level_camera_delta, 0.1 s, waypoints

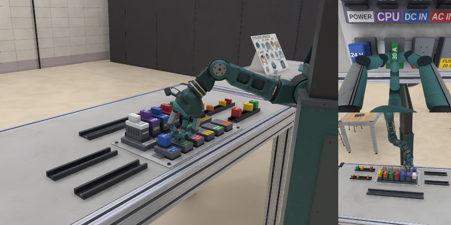R 48 392 965, -16 98 15, 93 10 34, 3, tips 0 -12 151, 11 6 151, -4 2 147. Base. Camera 1245, 1 31 95, 100 -2 0

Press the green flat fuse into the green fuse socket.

R500506501500500499534t501534474i461474455m528485474 B500500500
